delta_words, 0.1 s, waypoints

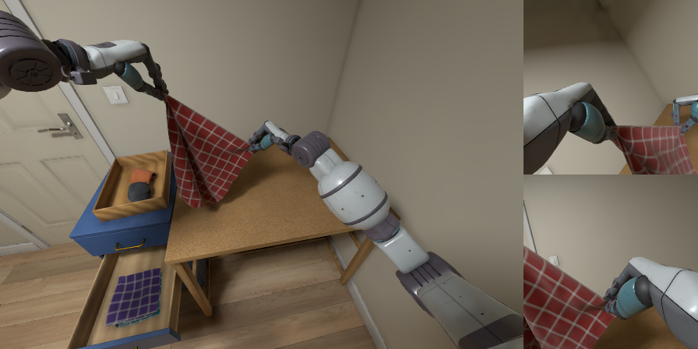R -35 404 624, -71 66 26, -2 -38 92, 0, tips 19 50 153, 31 62 155, 5 61 155. L -267 176 538, 22 83 52, -32 56 -76, 0, tips 17 -48 154, 26 -61 154, 6 -62 154. Base. Head -12 41. Camera 1507, 0 66 75, 100 0 0

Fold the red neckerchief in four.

R right 0 tipaway 0t506527489i497482492m502490495 L up 1 tipaway 0t507468488i502517494m500508496 B500500500 E502502
